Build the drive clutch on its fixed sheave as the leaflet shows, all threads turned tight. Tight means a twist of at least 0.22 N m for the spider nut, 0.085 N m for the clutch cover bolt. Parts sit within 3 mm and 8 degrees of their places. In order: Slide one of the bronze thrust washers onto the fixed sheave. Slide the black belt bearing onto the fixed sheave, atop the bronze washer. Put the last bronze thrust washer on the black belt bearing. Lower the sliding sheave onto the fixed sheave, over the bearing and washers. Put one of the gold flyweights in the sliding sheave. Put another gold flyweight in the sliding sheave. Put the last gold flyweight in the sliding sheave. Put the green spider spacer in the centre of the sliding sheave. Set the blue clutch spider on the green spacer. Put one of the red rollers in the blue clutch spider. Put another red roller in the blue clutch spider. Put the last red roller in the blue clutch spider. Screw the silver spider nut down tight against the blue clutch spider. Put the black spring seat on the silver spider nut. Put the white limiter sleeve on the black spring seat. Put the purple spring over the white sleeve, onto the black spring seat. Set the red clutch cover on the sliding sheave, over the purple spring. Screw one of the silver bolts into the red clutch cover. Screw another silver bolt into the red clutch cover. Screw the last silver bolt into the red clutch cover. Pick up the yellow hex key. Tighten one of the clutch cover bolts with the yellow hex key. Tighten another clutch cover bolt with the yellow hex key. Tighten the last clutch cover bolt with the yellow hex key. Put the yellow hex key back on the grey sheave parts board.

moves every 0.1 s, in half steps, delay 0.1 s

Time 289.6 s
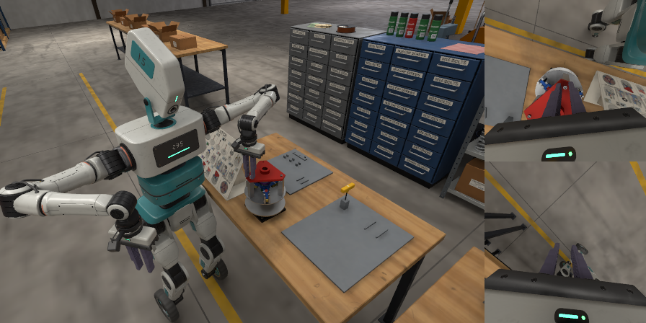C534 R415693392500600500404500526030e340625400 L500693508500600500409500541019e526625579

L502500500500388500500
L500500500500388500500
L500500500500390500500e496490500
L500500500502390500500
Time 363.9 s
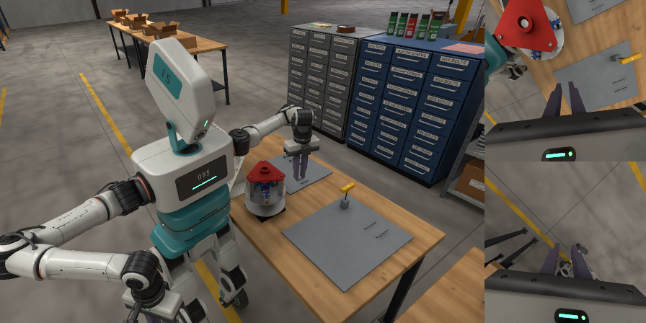C534 R445693342500600500404500529030e370625352 L550679487500600500594500534018e545641556

B500500558
R502500500 B500500562
B500500566
B500500569
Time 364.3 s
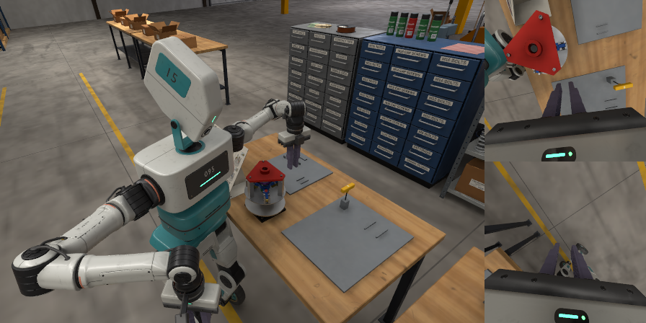C534 R468693346500600500401500511030e393625342 L545679507500600500587500550018e528641574

L498500502 B500500572
B500500575
L500500500 B500500578
B500500580
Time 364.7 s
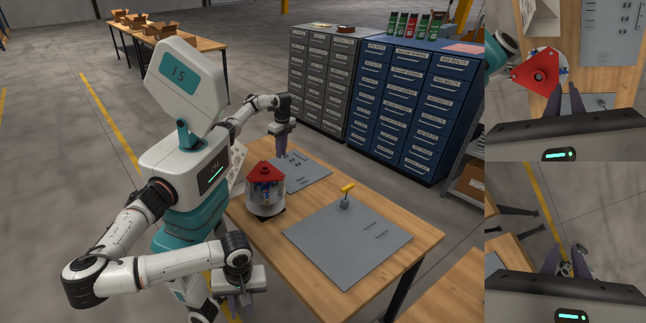C534 R495693356500600500401500489030e422625336 L534679531500600500573500568018e503641592

R500500502 B500500582
B500500583
B500500583
B500500584
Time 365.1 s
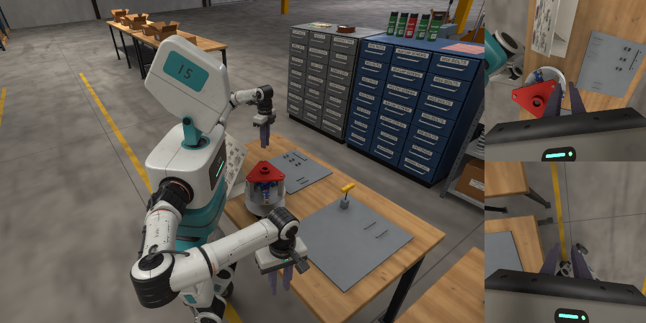C534 R522693374500600500406499465030e457625337 L516679553500600500554500584018e471641605

B500500584
B500500583
B500500582
B500500581
